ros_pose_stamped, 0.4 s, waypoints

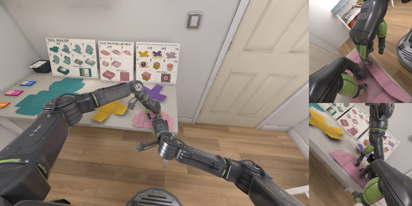R 432 37 817, 34 10 -94, 90 26 35, 25, tips 15 19 125, 15 73 125, 6 44 74, -10 40 66, -21 39 60. L 508 63 817, 2 8 -100, 16 98 8, 13, tips 15 -32 125, 23 -59 125, 6 -61 125, -10 -40 66, -21 -39 60. Base. Head 6 46. Camera 99 8 1372, 69 7 -72, 10 -99 0
right_pose: {position: {x: 0.4316, y: 0.0373, z: 0.8169}, orientation: {x: 0.593, y: 0.785, z: 0.145, w: 0.104}}
right_gripper: {position: 0.0246}
right_thumb: {thumb_x: 0.0151, thumb_y: 0.0187, thumb_z: 0.1246}
right_index: {index_x: 0.0146, index_y: 0.0731, index_z: 0.1249}
right_middle: {middle_x: 0.0062, middle_y: 0.0435, middle_z: 0.0740}
right_ring: {ring_x: -0.0096, ring_y: 0.0398, ring_z: 0.0661}
right_little: {little_x: -0.0215, little_y: 0.0392, little_z: 0.0596}
left_pose: {position: {x: 0.5083, y: 0.0631, z: 0.8170}, orientation: {x: 0.080, y: 0.996, z: 0.040, w: 0.007}}
left_gripper: {position: 0.0131}
left_thumb: {thumb_x: 0.0153, thumb_y: -0.0324, thumb_z: 0.1247}
left_index: {index_x: 0.0232, index_y: -0.0594, index_z: 0.1248}
left_middle: {middle_x: 0.0063, middle_y: -0.0615, middle_z: 0.1251}
left_ring: {ring_x: -0.0098, ring_y: -0.0399, ring_z: 0.0658}
left_little: {little_x: -0.0208, little_y: -0.0389, little_z: 0.0597}
base: {forward: 0.0000, left: 0.0000, turn_left: 0.000}
head: {pan: 0.103, tilt: 0.803}

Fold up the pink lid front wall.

right_pose: {position: {x: 0.4181, y: 0.0356, z: 0.8175}, orientation: {x: 0.597, y: 0.784, z: 0.138, w: 0.098}}
right_gripper: {position: 0.0293}
right_thumb: {thumb_x: 0.0152, thumb_y: 0.0186, thumb_z: 0.1246}
right_index: {index_x: 0.0146, index_y: 0.0817, index_z: 0.1259}
right_middle: {middle_x: 0.0059, middle_y: 0.0437, middle_z: 0.0745}
right_ring: {ring_x: -0.0097, ring_y: 0.0398, ring_z: 0.0654}
right_little: {little_x: -0.0212, little_y: 0.0395, little_z: 0.0599}
left_pose: {position: {x: 0.5077, y: 0.0646, z: 0.8089}, orientation: {x: 0.081, y: 0.996, z: 0.044, w: 0.003}}
left_gripper: {position: 0.0198}
left_thumb: {thumb_x: 0.0154, thumb_y: -0.0325, thumb_z: 0.1247}
left_index: {index_x: 0.0252, index_y: -0.0699, index_z: 0.1278}
left_middle: {middle_x: 0.0065, middle_y: -0.0638, middle_z: 0.1265}
left_ring: {ring_x: -0.0098, ring_y: -0.0399, ring_z: 0.0655}
left_little: {little_x: -0.0211, little_y: -0.0389, little_z: 0.0599}
base: {forward: 0.0000, left: -0.0001, turn_left: 0.000}
